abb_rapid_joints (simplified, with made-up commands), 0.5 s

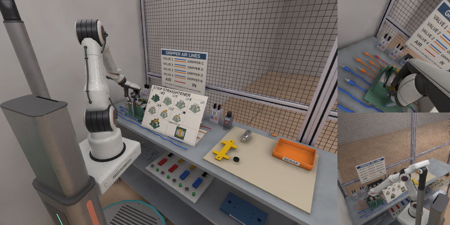R joints -33 12 119 -63 41 79, 568 221 116, -1 0 -100, 96 -29 -1, 1, tips 22 50 176, 22 84 177, 9 62 98, -14 57 87, -30 57 78. Torso joints 571. Base. Camera -408 -561 640, 80 39 -45, 43 -90 -2
MoveAbsJ [-32.6,11.8,119.4,-63.1,40.8,79.3], v10, fine, tool0;
g_MoveTo 1.4;
Set_thumb [21.7,50.3,176.0];
Set_index [22.3,83.9,177.4];
Set_middle [9.4,62.1,97.6];
Set_ring [-14.0,56.8,87.1];
Set_little [-29.8,56.6,78.3];
Set_torso [571.0];
Set_base [0.0,0.0,0.0];

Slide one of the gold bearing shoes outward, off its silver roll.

MoveAbsJ [-32.5,10.6,119.1,-61.7,41.8,76.9], v30, fine, tool0;
g_MoveTo 0.4;
Set_thumb [22.8,65.8,170.8];
Set_index [24.4,68.5,172.2];
Set_middle [9.5,62.3,90.3];
Set_ring [-13.9,58.4,80.9];
Set_little [-30.4,58.7,72.6];
Set_base [0.2,0.0,0.0];
